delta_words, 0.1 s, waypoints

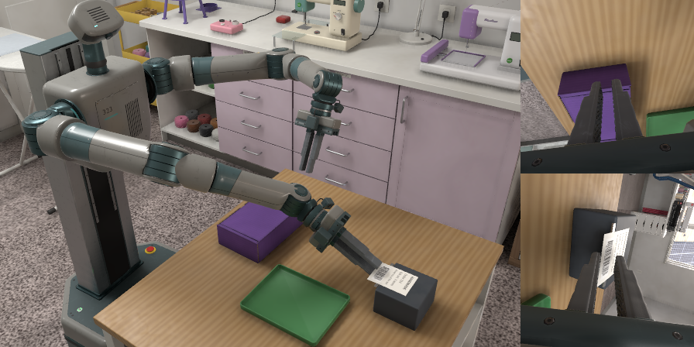R 252 906 990, 73 42 -54, 34 -91 -25, 20. L 113 847 1367, -25 91 -34, 79 0 -61, 14. Base. Camera 993, -2 53 85, 100 3 0

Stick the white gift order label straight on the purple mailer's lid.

R right 5 near 4 tipaway 0 L left 1 tipaway 0 open 1 B500500500
